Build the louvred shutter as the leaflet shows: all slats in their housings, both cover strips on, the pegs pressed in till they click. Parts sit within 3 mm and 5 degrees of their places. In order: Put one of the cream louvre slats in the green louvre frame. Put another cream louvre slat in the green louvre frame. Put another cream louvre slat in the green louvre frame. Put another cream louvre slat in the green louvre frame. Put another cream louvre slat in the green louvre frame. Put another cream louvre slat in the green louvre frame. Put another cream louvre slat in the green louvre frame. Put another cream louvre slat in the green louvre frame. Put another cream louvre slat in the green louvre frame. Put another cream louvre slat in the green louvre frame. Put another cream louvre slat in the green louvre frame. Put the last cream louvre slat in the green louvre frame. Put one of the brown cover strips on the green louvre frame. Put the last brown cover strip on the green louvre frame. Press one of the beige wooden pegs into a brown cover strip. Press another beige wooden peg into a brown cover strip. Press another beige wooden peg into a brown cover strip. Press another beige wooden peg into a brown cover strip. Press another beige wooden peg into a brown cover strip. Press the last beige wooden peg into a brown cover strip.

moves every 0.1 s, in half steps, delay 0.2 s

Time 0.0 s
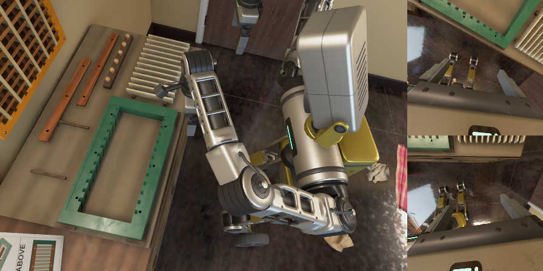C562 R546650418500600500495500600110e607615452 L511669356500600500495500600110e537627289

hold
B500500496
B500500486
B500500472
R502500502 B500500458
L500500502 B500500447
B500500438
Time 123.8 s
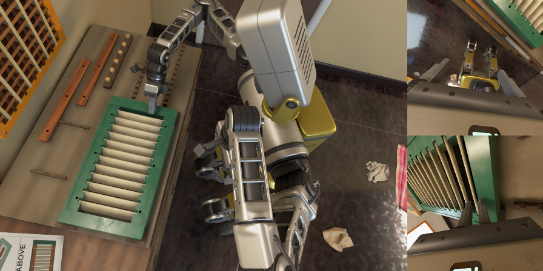C562 R479719388491587451516549585014e523667475 L535669322500600500479500598110e543624251

R508458542504512496500
R510462550510522492505
R512474548512528490500
R512484544514530488505
R510490542514532488500
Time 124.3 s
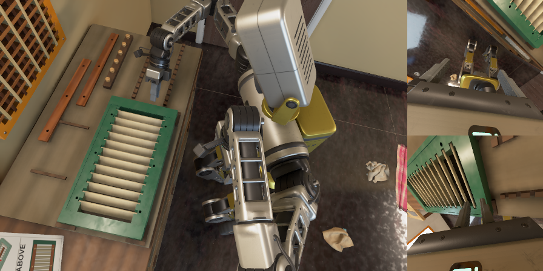C562 R481709398489589457528545585023e530664479 L535669322500600500479500598110e543624251

R510490542514532488505
R512490542514532488500
R512490542514532488505
R512490540514532490500
R512490540514532490505
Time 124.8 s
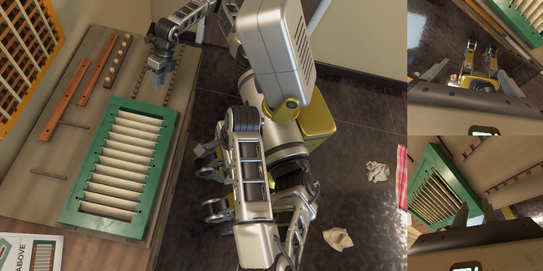C562 R484706409488595472556530577038e535663481 L535669322500600500479500598110e543624251

R512490542514532488500
R512490542514532488505
R512490542514532488500
R514490540514532488504
R514490538514530490500
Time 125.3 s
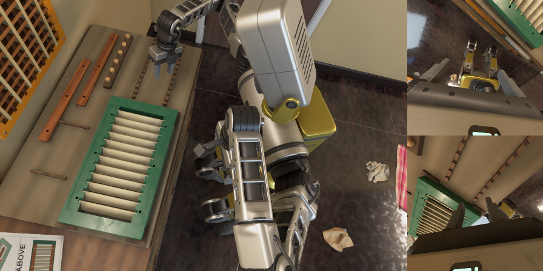C562 R488704421492599488579514559048e538662481 L535669322500600500479500598110e543624251

R512490534512528490500
R508492528510520492500
R506494518506514494500
R504498508
R502500502502502500503
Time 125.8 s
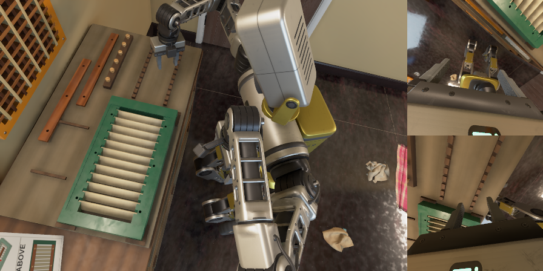C562 R491701430499600499592501539052e539662482 L535669322500600500479500598110e543624251

hold
hold
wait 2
B500500503
B500500512
B500500524
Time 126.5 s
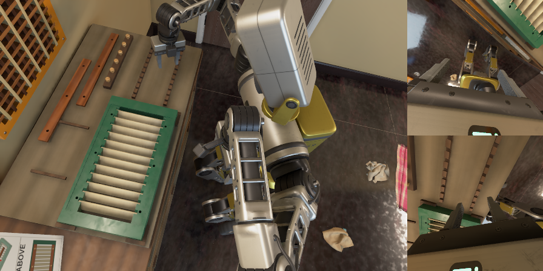C562 R491701430500600500593500537055e539662482 L535669322500600500479500598110e543624251

R498500498 B500500537
B500500549
B500500559
B500500566
L502500498 B500500572
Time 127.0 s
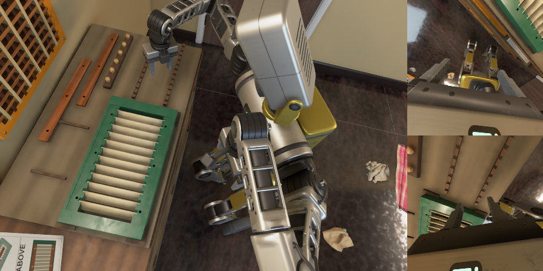C562 R484701420500600500588500547055e526662476 L539669317500600500469500595110e555624247

B500500575
R500500498 B500500576
B500500575
B500500571
B500500565
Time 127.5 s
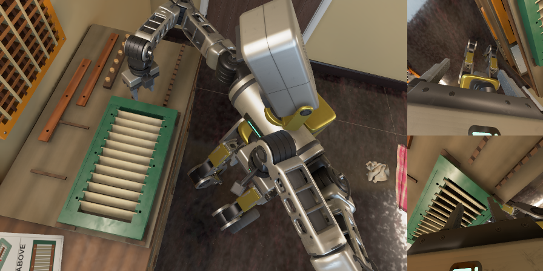C562 R471701391500600500573500569055e496662457 L552669307500600500445500583110e585624243

B500500557
R500500502 B500500547
B500500535
L498500502 B500500523
R500500502 B500500510
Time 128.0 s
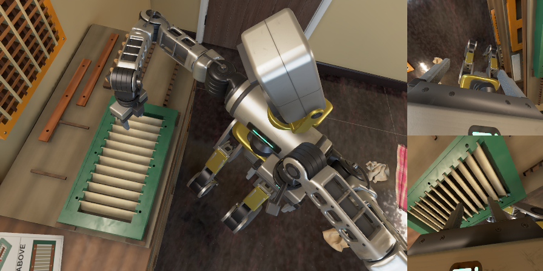C562 R466701365500600500555500584055e476662434 L564669301500600500427500568110e612624247

hold
hold
hold
hold
R492502520500508500500
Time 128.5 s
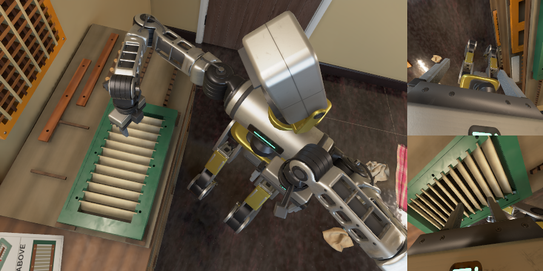C562 R466701360499600500552500586055e473662430 L566669300500600500424500565110e616624248

R482504542500518500500
R474504566500526500500
R468506580500532500500
R464506590500536500500
R462506592500536500500
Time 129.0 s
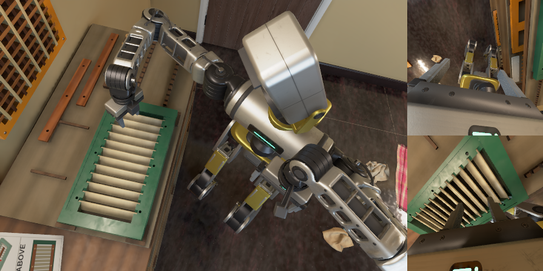C562 R462702371499600500563500577055e479661437 L566669300500600500424500565110e616624248

R462506592500536500500e558500540
R462508592500536500500e552504532
R462506592500538500500
R464506592502538500500
R464508592502536500500
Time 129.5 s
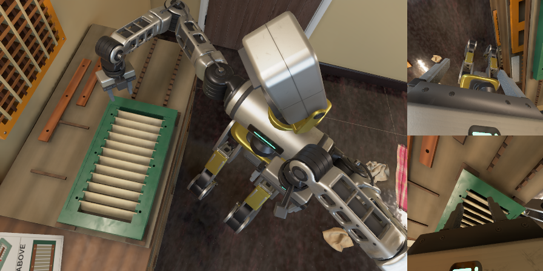C562 R452704395500600499586500552055e496661450 L566669300500600500424500565110e616624248

R462508590500536500500
R462506590500536500500e518504508
R462506592502536500500
R462506592502538502500
R462506592502538502500
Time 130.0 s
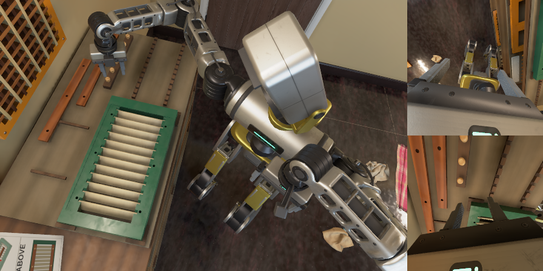C562 R442706420501600499598500519055e504660454 L567669300500600500424500565110e616624248

R460508590500536500500
R452510586500534500500e476506490
R438512570502526500500
R430514550502516500500
R438512528
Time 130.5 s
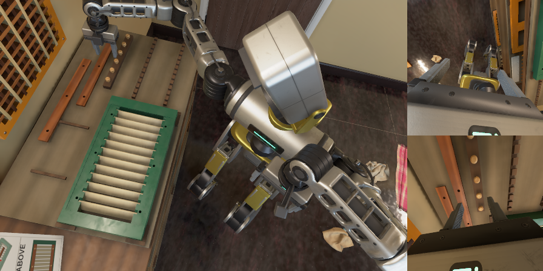C562 R430708444500600499599499486055e502659453 L567669300500600500424500565110e616624248

R454508512
R476504502
R492502498500500502500
hold
hold
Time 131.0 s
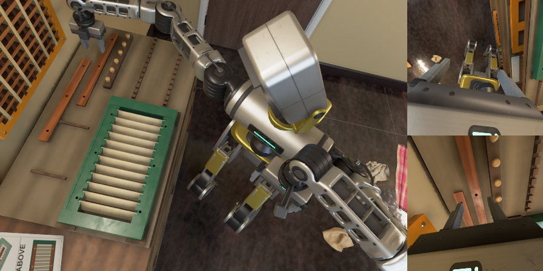C562 R418710450501600500598499481055e490660446 L566669300500600500424500565110e616624248

hold
R498514494
R500532488
R500552484
R500562486
R500562490
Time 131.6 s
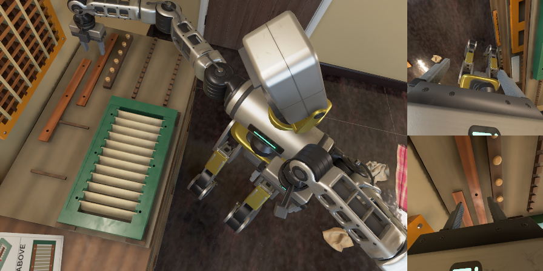C562 R418713449500600500598500481055e490660446 L567669300500600500424500565110e616624248

R500558496e496510498
R500546500e496512498
R500534500
R500522500
R500512500
